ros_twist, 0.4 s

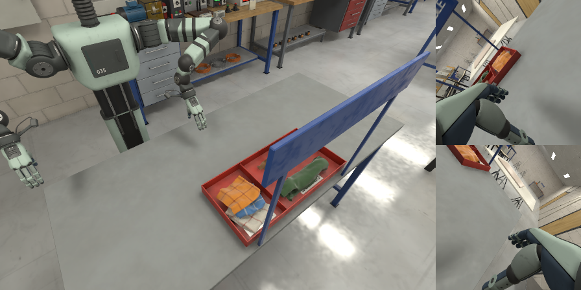R 349 -376 169, 0 0 -100, 100 4 0, 81, tips 12 -10 103, 18 89 104, 3 90 105, -11 90 102. L 371 231 107, 0 -1 -100, -100 -2 0, 81, tips 12 11 103, 18 -89 104, 3 -90 105, -11 -90 102. Base. Camera 1081 -128 770, -57 39 -72, 57 82 -1

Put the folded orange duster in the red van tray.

right_twist: {linear: {x: -0.003, y: 0.000, z: 0.001}, angular: {x: 0.00, y: 0.00, z: 0.00}}
right_gripper: {position: 0.080}
right_thumb: {thumb_x: 0.000, thumb_y: 0.000, thumb_z: 0.000}
right_index: {index_x: 0.000, index_y: 0.000, index_z: 0.000}
right_middle: {middle_x: 0.000, middle_y: 0.000, middle_z: 0.000}
right_ring: {ring_x: 0.000, ring_y: 0.000, ring_z: 0.000}
left_twist: {linear: {x: -0.003, y: 0.000, z: 0.001}, angular: {x: 0.00, y: 0.00, z: 0.00}}
left_gripper: {position: 0.080}
left_thumb: {thumb_x: 0.000, thumb_y: 0.000, thumb_z: 0.000}
left_index: {index_x: 0.000, index_y: 0.000, index_z: 0.000}
left_middle: {middle_x: 0.000, middle_y: 0.000, middle_z: 0.000}
left_ring: {ring_x: 0.000, ring_y: 0.000, ring_z: 0.000}
cmd_vel: {linear: {x: 0.001, y: 0.000}, angular: {z: 0.000}}
